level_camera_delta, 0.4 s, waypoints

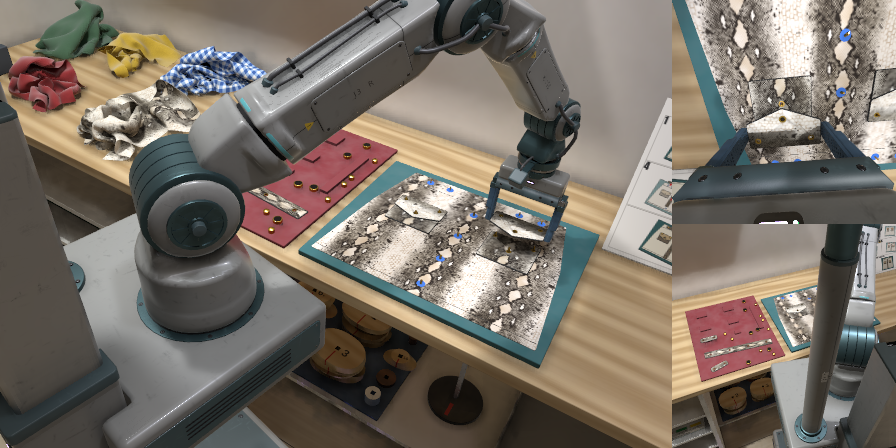R 366 648 829, 0 100 0, -84 0 55, 103. Base. Camera 712, 2 62 78, 100 -4 0

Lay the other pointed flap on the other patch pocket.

R495518491500500500489 B500500500
